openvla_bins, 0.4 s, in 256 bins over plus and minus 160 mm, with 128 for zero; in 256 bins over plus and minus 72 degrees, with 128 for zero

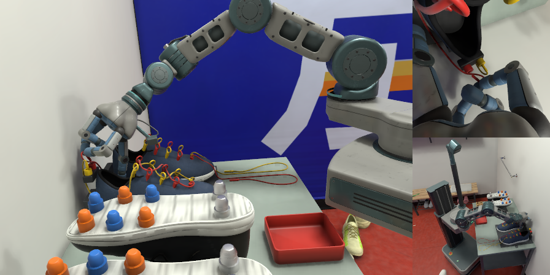R -286 44 731, -63 73 -26, -46 -62 -63, 84, tips 0 -126 136, 8 0 132, 0 -24 98, -7 0 136. Base. Camera 433, -7 -94 -34

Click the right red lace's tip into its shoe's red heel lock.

127 131 129 128 128 128 133 128 128 128 128 128 128 128 128 128 128 128 128 128 128 128
